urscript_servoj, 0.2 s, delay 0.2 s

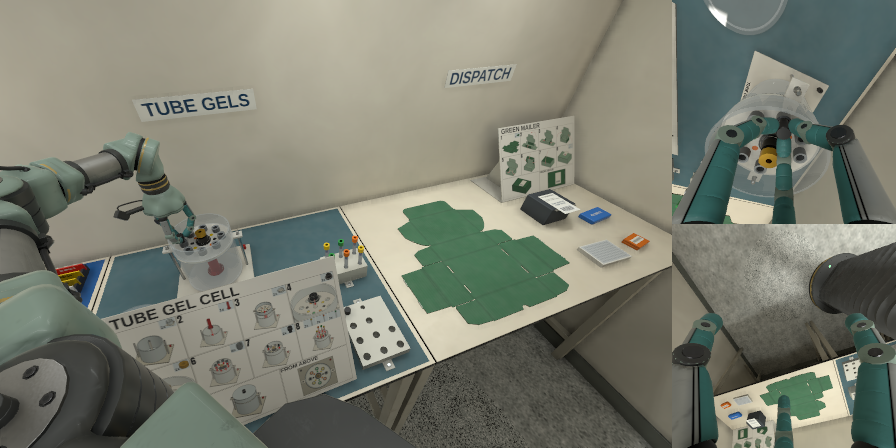R joints 6 115 19 106 -107 133 65, 308 -459 1346, 0 0 -100, 0 100 0, 142, tips 0 -82 147, 71 41 147, -71 41 147. L joints 94 87 -105 67 -114 95 56, 334 706 1039, 0 0 -100, -26 97 0, 13, tips 0 15 146, 14 -7 146, -12 -7 146. Torso joints 505. Base. Head 33 40. Camera 95 47 1549, 64 41 -65, 54 -84 0
servoj([0.0971, 2.0089, 0.3381, 1.8523, -1.8588, 2.3135, 1.1335]) # right
rq_move(0) # right
set_thumb([0.000, -0.082, 0.147]) # right
set_index([0.071, 0.041, 0.147]) # right
set_middle([-0.071, 0.041, 0.147]) # right
servoj([1.6371, 1.5251, -1.8370, 1.1706, -1.9894, 1.6602, 0.9699]) # left
rq_move(232) # left
set_thumb([0.000, 0.015, 0.146]) # left
set_index([0.014, -0.007, 0.146]) # left
set_middle([-0.012, -0.007, 0.146]) # left
set_torso([0.505])
set_base([0.000, 0.000, 0.0000])
set_head([0.5718, 0.7005])

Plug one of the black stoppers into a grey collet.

servoj([1.6141, 1.5196, -1.8406, 1.1640, -1.9658, 1.6313, 0.8355]) # left
rq_move(255) # left
set_thumb([0.000, 0.008, 0.143]) # left
set_index([0.004, -0.001, 0.141]) # left
set_middle([-0.002, -0.001, 0.140]) # left
set_base([0.000, 0.000, -0.0001])
